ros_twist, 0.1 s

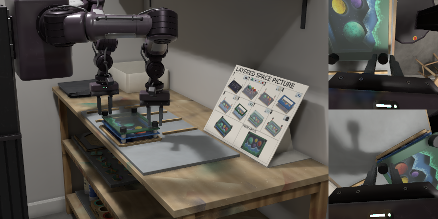R 428 -108 82, 0 0 -100, -91 42 0, 31. L 301 108 83, 0 0 -100, -99 11 0, 31. Base. Camera -224 -1583 609, 41 87 -28, 91 -42 0

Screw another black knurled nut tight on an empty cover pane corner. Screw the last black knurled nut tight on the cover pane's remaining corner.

right_twist: {linear: {x: 0.002, y: -0.005, z: 0.002}, angular: {x: 0.00, y: 0.02, z: 2.25}}
right_gripper: {position: 0.031}
left_twist: {linear: {x: 0.010, y: 0.000, z: 0.002}, angular: {x: -0.01, y: -0.01, z: 2.16}}
left_gripper: {position: 0.031}
cmd_vel: {linear: {x: 0.000, y: 0.000}, angular: {z: 0.00}}
